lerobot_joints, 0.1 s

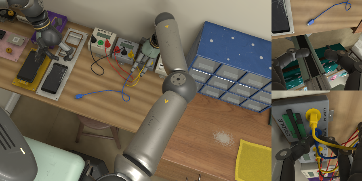R joints 90 19 -110 49 -66 26 -55, 683 -167 60, -1 26 -97, -100 2 2, 2, tips 0 -11 143, 23 83 143, 0 8 146, -23 87 142. L joints 117 39 -120 105 -54 41 -108, 476 110 209, -26 -41 -87, 5 -91 41, 26, tips 0 23 129, 23 -103 129, 0 -21 131, -23 -102 129. Torso joints 742. Base. Camera 77 -232 1126, 38 4 -92, 31 -95 9
{"right_j1.pos": 90.2, "right_j2.pos": 18.8, "right_j3.pos": -110.2, "right_j4.pos": 48.7, "right_j5.pos": -66.5, "right_j6.pos": 26.2, "right_j7.pos": -54.5, "right_grip.pos": 1, "right_thumb_x.pos": 0.0, "right_thumb_y.pos": -11.4, "right_thumb_z.pos": 143.2, "right_index_x.pos": 23.0, "right_index_y.pos": 82.6, "right_index_z.pos": 143.5, "right_middle_x.pos": 0.0, "right_middle_y.pos": 8.2, "right_middle_z.pos": 146.2, "right_ring_x.pos": -23.0, "right_ring_y.pos": 86.6, "right_ring_z.pos": 141.6, "left_j1.pos": 117.0, "left_j2.pos": 39.0, "left_j3.pos": -119.8, "left_j4.pos": 105.0, "left_j5.pos": -53.8, "left_j6.pos": 40.8, "left_j7.pos": -108.0, "left_grip.pos": 21, "left_thumb_x.pos": 0.0, "left_thumb_y.pos": 22.8, "left_thumb_z.pos": 129.3, "left_index_x.pos": 23.0, "left_index_y.pos": -102.7, "left_index_z.pos": 129.0, "left_middle_x.pos": 0.0, "left_middle_y.pos": -21.0, "left_middle_z.pos": 130.8, "left_ring_x.pos": -23.0, "left_ring_y.pos": -102.3, "left_ring_z.pos": 129.0, "t1.pos": 742.4, "forward.pos": 0.0, "left.pos": 0.0, "turn_left.pos": 0.0}

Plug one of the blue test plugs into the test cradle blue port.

{"right_j1.pos": 89.7, "right_j2.pos": 18.6, "right_j3.pos": -110.5, "right_j4.pos": 48.3, "right_j5.pos": -66.2, "right_j6.pos": 26.2, "right_j7.pos": -54.6, "right_grip.pos": 0, "right_thumb_x.pos": 0.0, "right_thumb_y.pos": 12.0, "right_thumb_z.pos": 130.0, "right_index_x.pos": 23.0, "right_index_y.pos": 82.9, "right_index_z.pos": 143.3, "right_middle_x.pos": 0.0, "right_middle_y.pos": -29.3, "right_middle_z.pos": 120.0, "right_ring_x.pos": -23.0, "right_ring_y.pos": 88.7, "right_ring_z.pos": 140.1, "left_j1.pos": 117.0, "left_j2.pos": 38.9, "left_j3.pos": -119.8, "left_j4.pos": 104.8, "left_j5.pos": -53.9, "left_j6.pos": 40.9, "left_j7.pos": -108.0, "left_grip.pos": 20, "left_thumb_x.pos": 0.0, "left_thumb_y.pos": 23.0, "left_thumb_z.pos": 129.0, "left_index_x.pos": 23.0, "left_index_y.pos": -102.7, "left_index_z.pos": 129.0, "left_middle_x.pos": 0.0, "left_middle_y.pos": -21.2, "left_middle_z.pos": 130.8, "left_ring_x.pos": -23.0, "left_ring_y.pos": -101.8, "left_ring_z.pos": 129.7, "t1.pos": 741.9, "forward.pos": 0.0, "left.pos": -0.1, "turn_left.pos": 0.0}
